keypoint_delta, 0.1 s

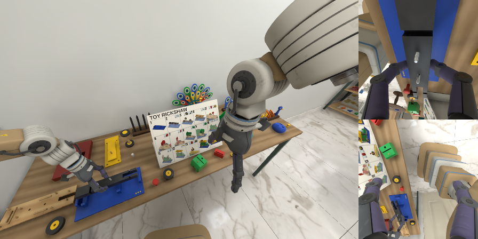R 120 312 181, -1 100 0, 21 0 -98, 126, tips 0 -74 146, 0 74 147. L -330 567 219, 30 95 -5, -38 17 91, 33, tips 0 26 145, 0 -23 146. Base. Head -7 41. Camera 1402, 0 66 75, 100 0 0

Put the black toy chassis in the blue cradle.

R500500500t500500500i500500500 L495507492504498485493503512t500466484i500547472 B500500500
